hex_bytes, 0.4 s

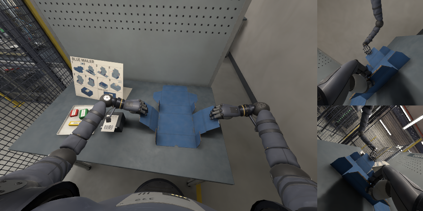R 322 569 365, -49 84 22, -87 -49 -5, 0, tips 16 39 124, 21 54 125, 4 51 125, -13 48 122, -28 49 109. L -88 570 396, 51 85 14, -85 49 17, 0, tips 16 -42 124, 21 -56 125, 3 -54 125, -12 -51 121, -27 -52 109. Base. Head 4 51. Camera 679, 0 78 63, 100 0 0

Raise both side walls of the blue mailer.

7F28597F2C6D8117FDFFF7F77FE80D7FF7F38038047F07FB8057E77F68008008008017BC7F539D804804FFF800800800800800800800800800800800800800800800800800800800800
